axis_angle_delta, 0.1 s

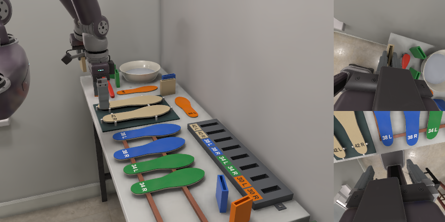R 346 4 166, 0 0 -100, 0 -100 0, 94. L 344 537 140, -6 50 -86, 99 10 -1, 15. Base. Camera 229 -943 598, 30 84 -46, 94 -33 0

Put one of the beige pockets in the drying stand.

right position: -0.2 -0.2 0.1; rotation: 0.58 -0.81 -0.01 0.2
left position: -0.2 -0.2 0.2; rotation: 0.42 -0.87 -0.26 0.1; gripper: 1.1
base: 0.8 0.7 0.0
